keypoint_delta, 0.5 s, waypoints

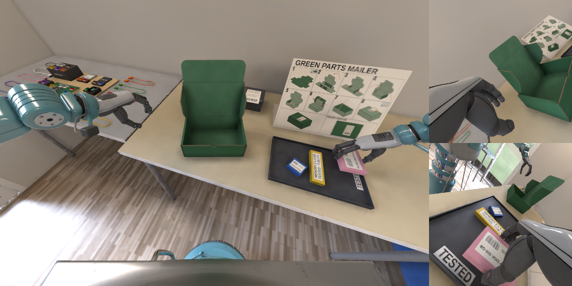R 514 462 289, 0 100 0, -96 0 27, 73, tips 15 2 125, 21 89 125, 4 90 125. L -239 325 363, 24 93 26, -44 35 -83, 42, tips 15 -19 124, 21 -75 125, 4 -75 125. Base. Head 0 52. Camera 1318, 0 79 62, 100 0 0

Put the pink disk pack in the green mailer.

R333447541470501476528500524t501517500i500489500m500494499 L499500500t500500500i500500500m500500500 B500500500
